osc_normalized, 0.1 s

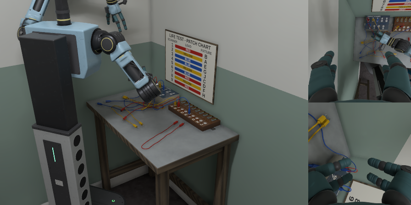R 525 -166 162, 80 50 -32, 25 21 95, 30, tips 19 -23 109, 19 23 109, -19 23 109, -19 -23 109. L 446 -62 500, 29 2 -96, -52 -84 -17, 112, tips 19 66 131, 19 -66 131, -19 -66 131, -19 66 131. Base. Camera -1132 -926 853, 84 34 -43, 37 -93 -2

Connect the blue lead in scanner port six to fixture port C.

[-0.006, -0.019, -0.060, -0.190, 0.067, 0.081, 0.47, 0.000, 0.000, 0.000, 0.000, 0.000, 0.000, 0.000, 0.000, 0.000, 0.000, 0.000, 0.000, 0.000, 0.000, 0.000, 0.000, 0.000, 0.000, -1.00, 0.000, 0.000, 0.000, 0.000, 0.000, 0.000, 0.000, 0.000, 0.000, 0.000, 0.000, 0.000, 0.000, 0.000, 0.000]
